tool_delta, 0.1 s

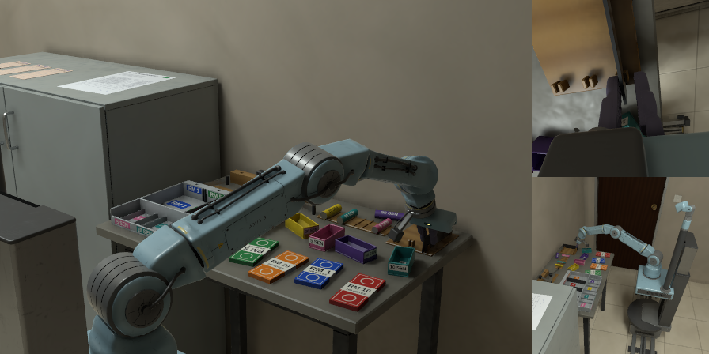R 372 682 1550, 25 91 32, 78 0 -62, 14. Base. Camera 724, 0 32 95, 100 1 0

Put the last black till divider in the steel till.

R500500500 B500500500
